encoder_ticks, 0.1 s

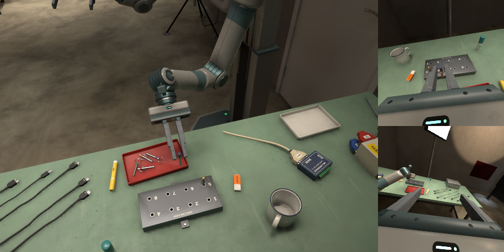R joints 42 24 -11 94 -86 76 -50, 696 -108 398, 25 94 -22, 96 -23 13, 128. L joints 15 -6 25 110 124 81 44, 504 573 131, 9 84 -54, 99 -11 0, 23. Torso joints 836. Camera 637 1089 786, -22 -67 -71, -93 36 -5
2527,2322,1917,3122,1065,2913,1476,128,2217,1985,2332,3304,3456,2973,2553,23,836

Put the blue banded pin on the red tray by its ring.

2527,2322,1917,3122,1064,2913,1476,128,2170,1945,2271,3302,3443,2921,2580,13,836
